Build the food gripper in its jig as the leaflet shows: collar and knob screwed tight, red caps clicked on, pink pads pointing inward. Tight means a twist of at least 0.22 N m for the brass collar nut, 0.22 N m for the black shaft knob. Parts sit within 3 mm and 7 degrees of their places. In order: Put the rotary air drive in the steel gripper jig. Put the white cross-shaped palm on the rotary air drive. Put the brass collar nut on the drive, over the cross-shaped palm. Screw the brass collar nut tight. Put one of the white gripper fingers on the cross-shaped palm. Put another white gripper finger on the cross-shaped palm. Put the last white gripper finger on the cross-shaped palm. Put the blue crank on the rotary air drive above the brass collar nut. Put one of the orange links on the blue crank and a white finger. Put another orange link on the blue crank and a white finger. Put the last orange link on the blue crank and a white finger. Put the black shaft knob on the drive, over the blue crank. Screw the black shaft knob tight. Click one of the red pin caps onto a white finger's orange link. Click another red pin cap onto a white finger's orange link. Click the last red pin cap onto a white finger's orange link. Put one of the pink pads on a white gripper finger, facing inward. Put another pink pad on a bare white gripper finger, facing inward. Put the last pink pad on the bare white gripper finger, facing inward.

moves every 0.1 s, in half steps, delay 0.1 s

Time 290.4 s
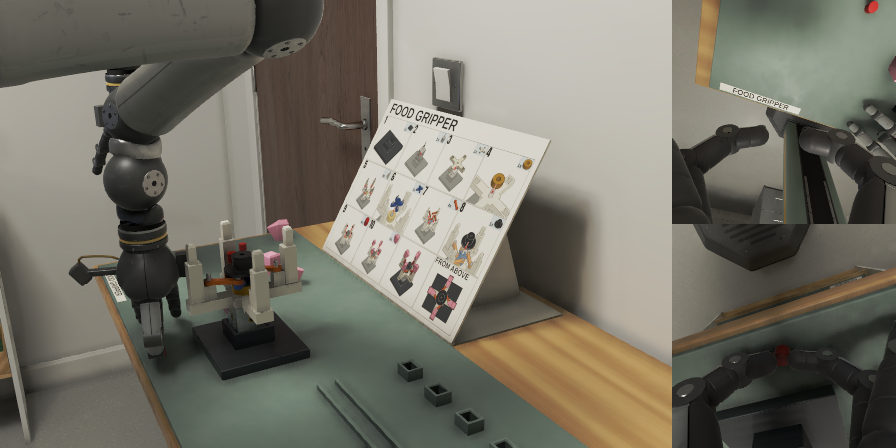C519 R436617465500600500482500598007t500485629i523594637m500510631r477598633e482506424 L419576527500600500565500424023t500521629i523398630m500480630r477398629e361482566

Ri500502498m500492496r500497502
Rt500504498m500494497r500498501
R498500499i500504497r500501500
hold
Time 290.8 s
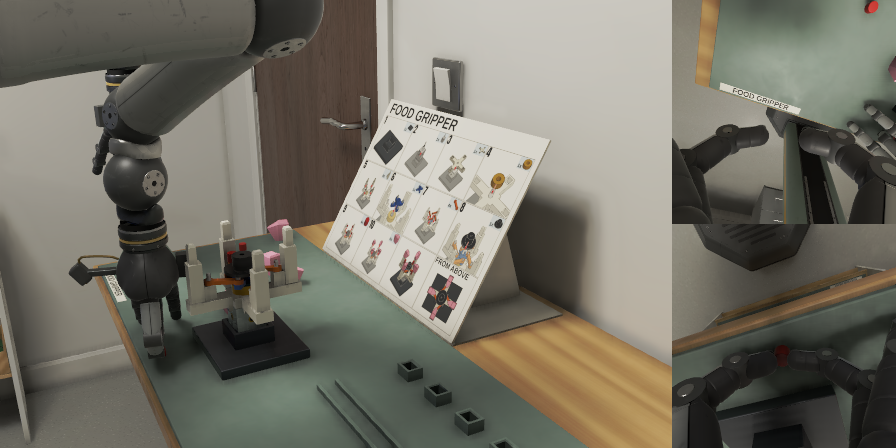C519 R436617465500600500482500598007t500485629i523593637m500510631r477594636e482506424 L419576527500600500565500424023t500521629i523398630m500480630r477398629e361482566

hold
R499478497i500503497r500501499
R499454497r500503498
R501434498
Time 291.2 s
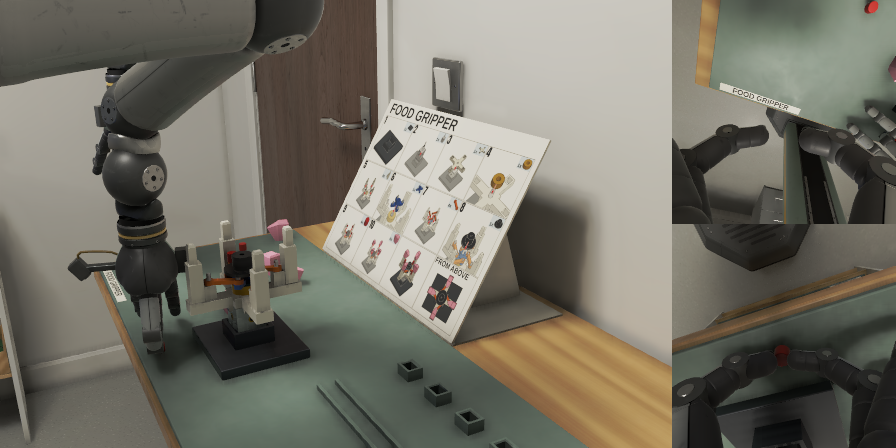C519 R436613465500600500482500598007t500485629i523597634m500510631r477595636e482505423 L419576527500600500565500424023t500521629i523398630m500480630r477398629e361482566

R499430497r500501499e506448483
R502436496r500501499e503452484
R504448497499500502500e501462485
R504454500r500499501
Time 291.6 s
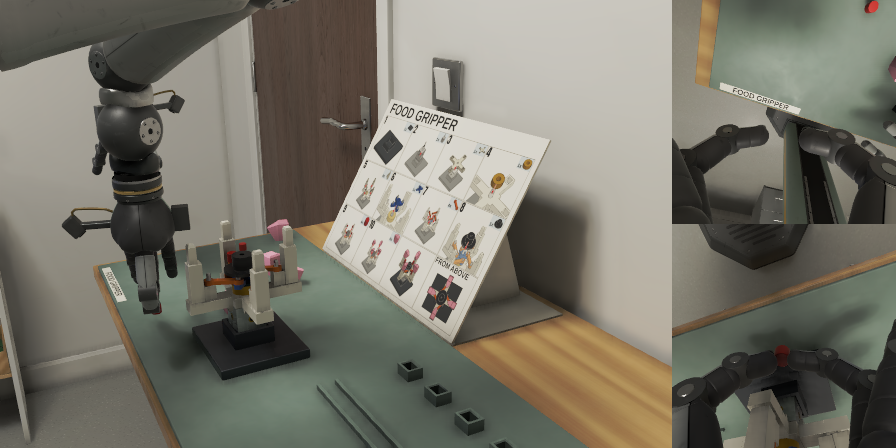C519 R436599465500600501482499598007t500485629i523594637m500510631r477597634e483495420 L419576527500600500565500424023t500521629i523398630m500480630r477398629e361482566

R508450502
R513436500500498500500
R522422499500496500500r500501499
R544416505500494500500 L497498496
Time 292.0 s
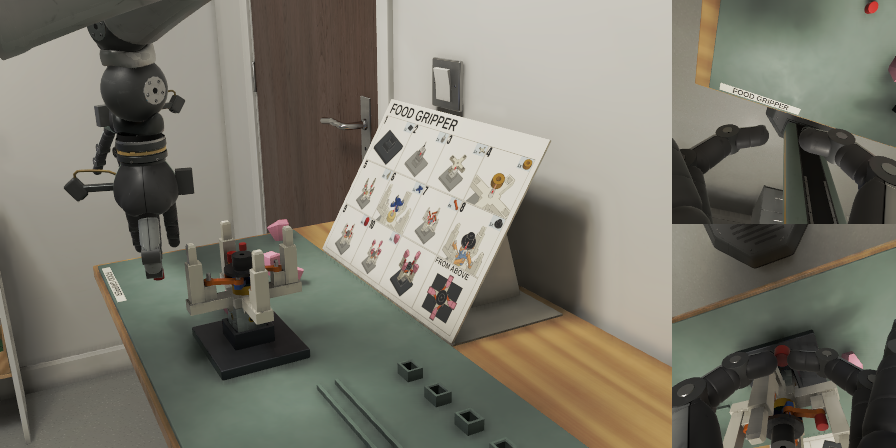C519 R439587466499600501481499598007t500485629i523594637m500510631r477596635e483487416 L419576527500600500565500424023t500521629i523398630m500480630r477398629e361482566

R567424512500490500500e491432458
R592452517500486500500r500499500e489438462
R609478522500484500500e498470472
R611494521500484500500e503496484
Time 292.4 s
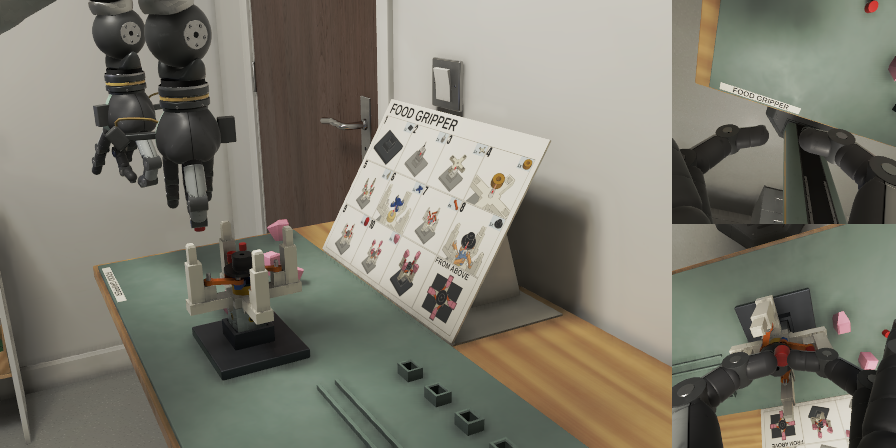C519 R456574469499600500472499596007t500485629i523594637m500510631r477596634e483474406 L418576527500600500565500424023t500521629i523398630m500480630r477398629e361482566

R598498517501486498500e503502495
R569510513501490498500
R539524505
R515536501
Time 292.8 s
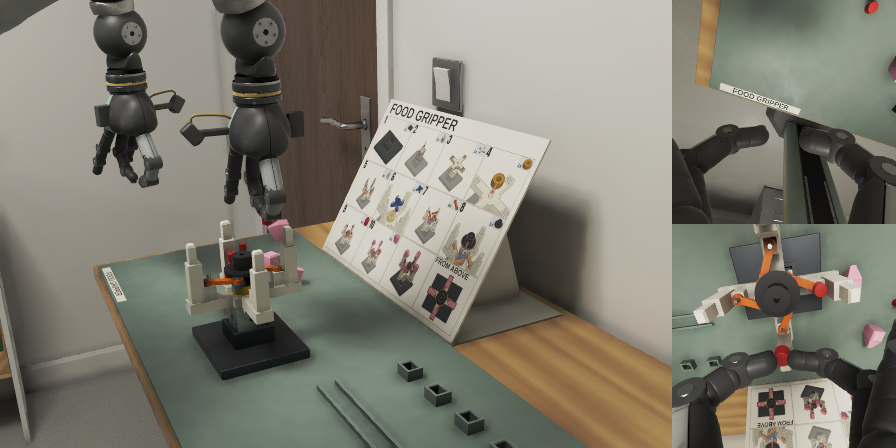C519 R475575473499600500464499593007t500485629i523594637m500510631r477596634e484474404 L419576527500600500565500424023t500521629i523398630m500480630r477398629e361482566

R503538499
R497538496e511534510
R497532496
R499520497
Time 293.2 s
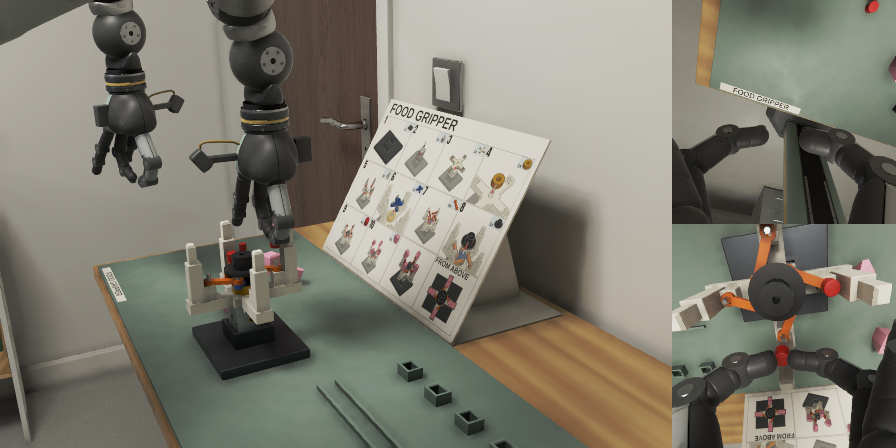C519 R476583473499600500464499593007t500485629i523594637m500510631r477596634e485480406 L419576527500600500565500424023t500521629i523398630m500480630r477398629e361482566

R499506497500498500500
R497500496
hold
hold
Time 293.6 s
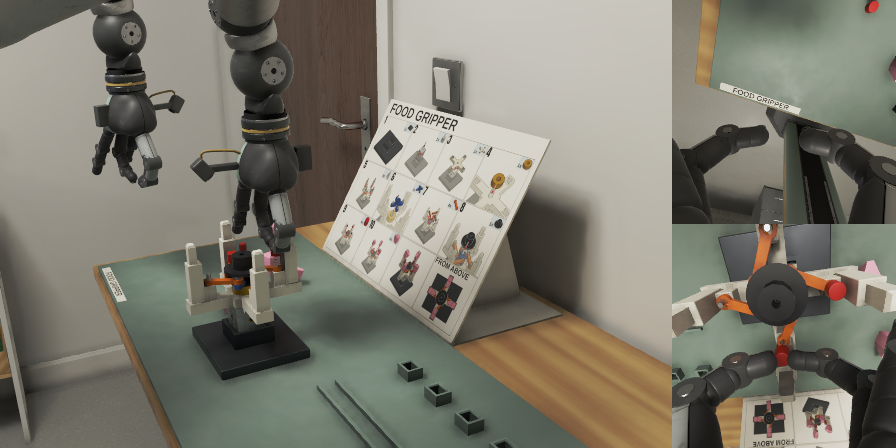C519 R476585473499600500463500593007t500485629i523594637m500510631r477596634e486482406 L419576527500600500565500424023t500521629i523398630m500480630r477398629e361482566

hold
R500504500
R500510500501502498500
R498514499
R496516498
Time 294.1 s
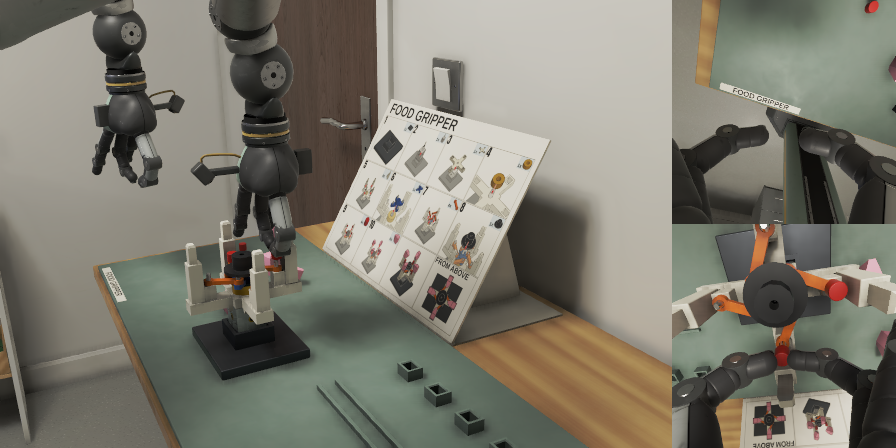C519 R476587473500600500464500593007t500485629i523594637m500510631r477596634e486483407 L419576527500600500565500424023t500521629i523398630m500480630r477398629e361482566

R499516497 L499498497
R499516497
R499510497
hold
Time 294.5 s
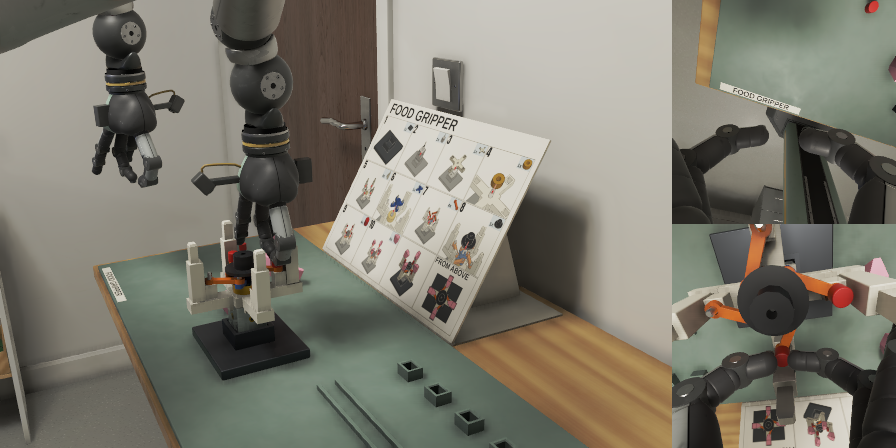C519 R476590474500600501464500593007t500485628i523594637m500510630r477596634e487485408 L419576527500600500565500424023t500521629i523398630m500480630r477398629e361482566

hold
R497502496
R497496496
R497492496
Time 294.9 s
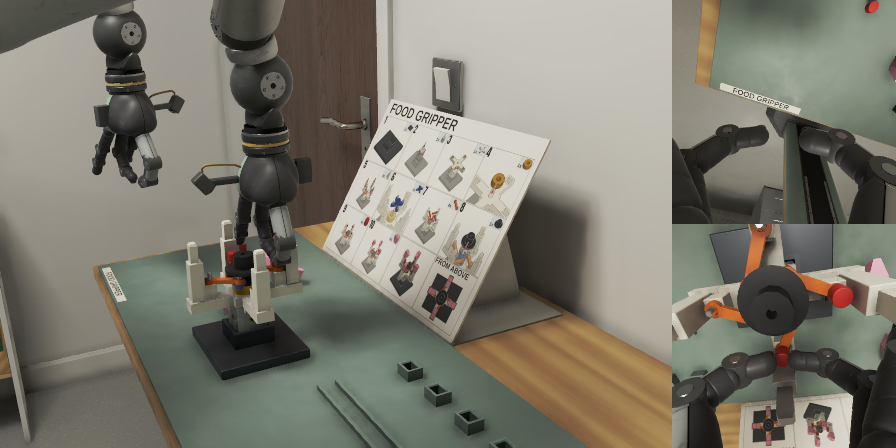C519 R476590474500600500464500593007t500485629i523594637m500510630r477596634e487485408 L419576527500600500565500424023t500521629i523398630m500480630r477398629e361482566

R499488497
hold
hold
hold
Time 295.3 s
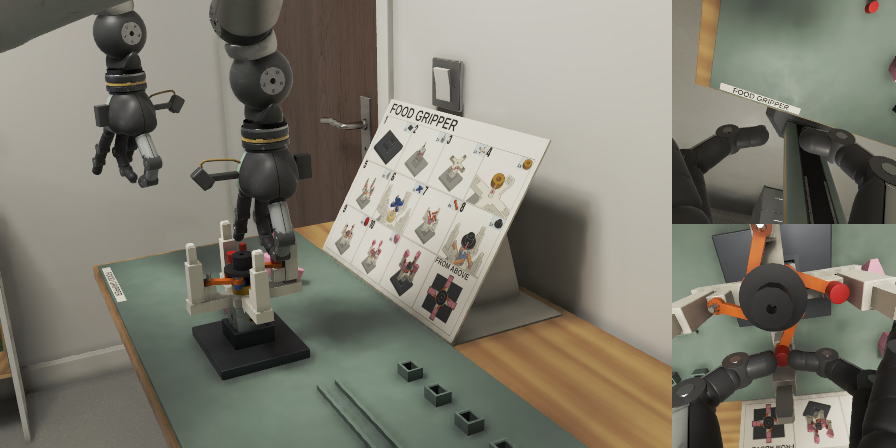C519 R476588474500600500464500593007t500485629i523594637m500510631r477596634e486484407 L419576527500600500565500424023t500521629i523398630m500480630r477398629e361482566

R499502497500498500500
R499506497t500503499i500504497m500496498
Rt500501499i500501499m500498499
R499500497t500499500i500500501m500501500
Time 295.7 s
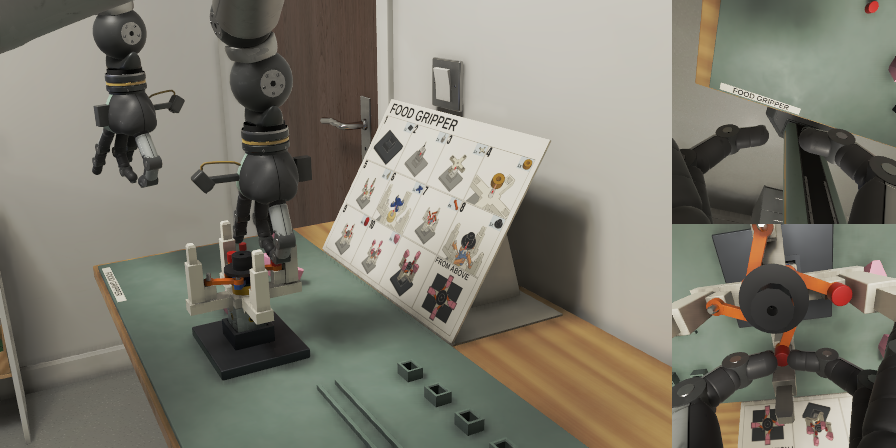C519 R476589473500600500463500593007t500485629i523594636m500510631r477596634e486485408 L419576527500600500565500424023t500521629i523398630m500480630r477398629e361482566

Ri500499501
Rt500498500i500499501m500502500
hold
Rt500498500i500504497m500504500r500503498
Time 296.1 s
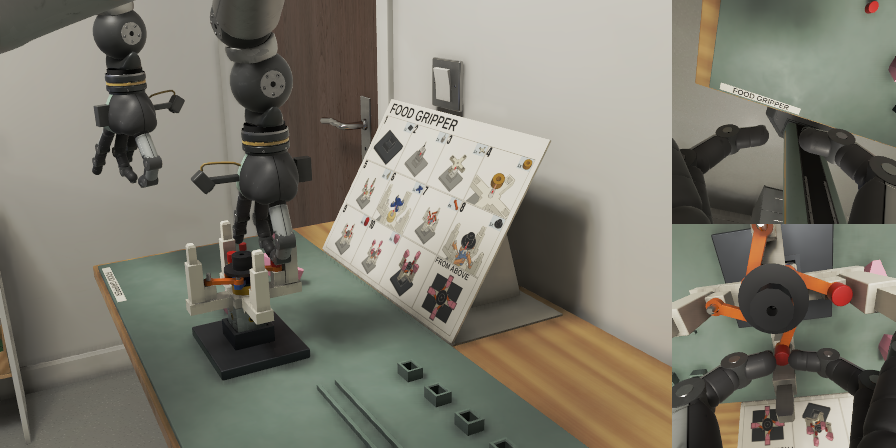C519 R476589473500600500463500593009t500484629i523594637m500511631r477596634e487485408 L419576527500600500565500424023t500521629i523398630m500480630r477398629e361482566

Rt500499500i500506495r500505496
Rr500505496
Ri500504496r500504497
Ri500504497r500503498
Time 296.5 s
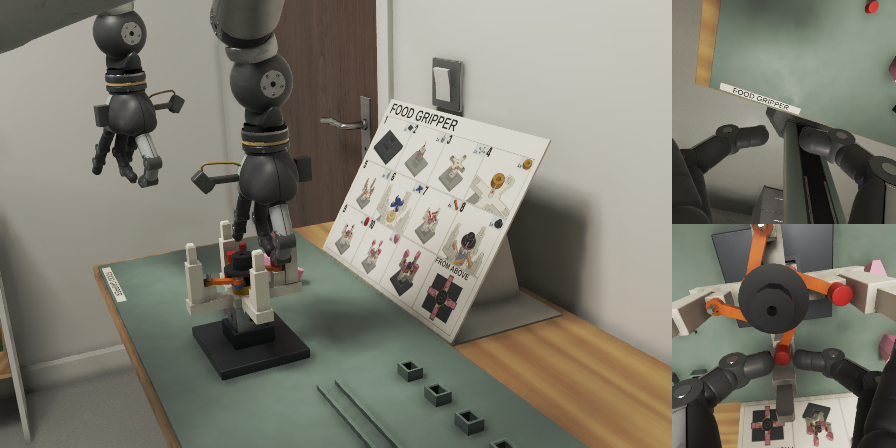C519 R476589473500600500463500593014t500483629i523597634m500515631r477601631e487485408 L419576527500600500565500424023t500521629i523398630m500480630r477398629e361482566

hold
Ri500503498
Ri500504496
Ri500504496
R499494497i500503497 L502500496
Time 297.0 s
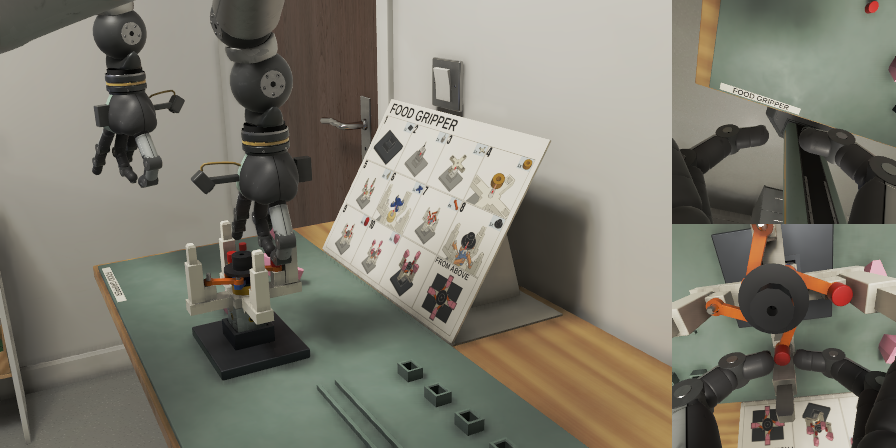C519 R476589473500600500463500593014t500483629i523599632m500515631r477603629e487485408 L419576527500600500565500424023t500521629i523398630m500480630r477398629e361482566

R499474497 L518514495500504500500
R500452496 L538530494500508500500
R504438482500498500500e492460479 L564550490500512500500
R506436463500496500500e494454462 L585566489501516498500e603524489
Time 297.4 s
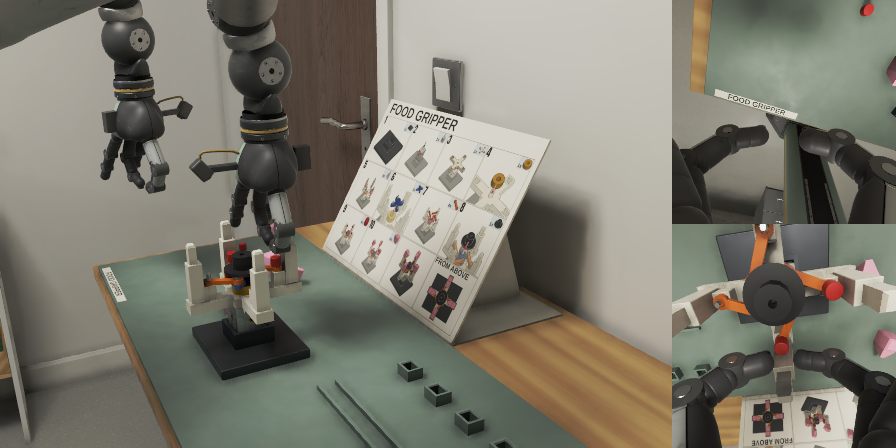C519 R476584473500600501463500593014t500483629i523602629m500515631r477602629e486482406 L423580527500600499563500422023t500521629i523398630m500480630r477398629e367482566

R513458429500490500500 L595572487501518498500e606538486
R518484396499486502500 L593572486501518498500e599550482
R522496378499484502500 L593574486501518498500e595554476
R521500375498484499500 L587570488501518498500
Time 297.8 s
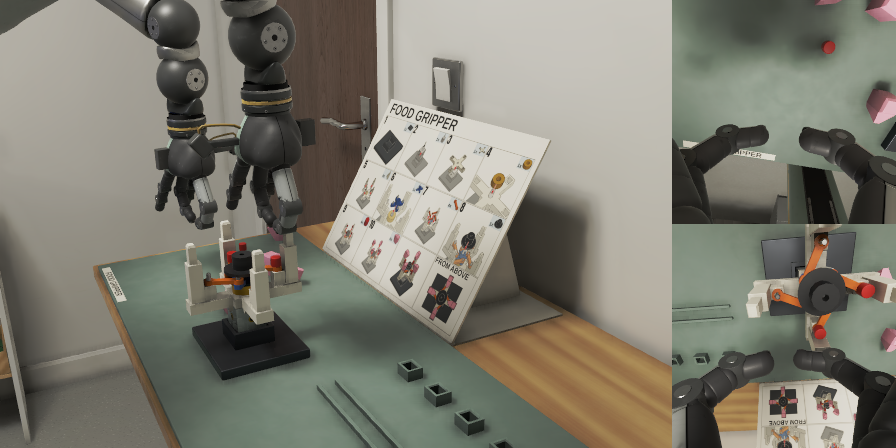C519 R479575459500600501457499590014t500483629i523602629m500515631r477602629e487474391 L443595525500600499552500415023t500521629i523398630m500480630r477398629e390489562

R521500375498484499500 L570558491501514498500
R520500377500486500500 L547540493499510497500
R520500377500484500500e484510380 L523522498
R521500380497484501500e475510384 L505506498
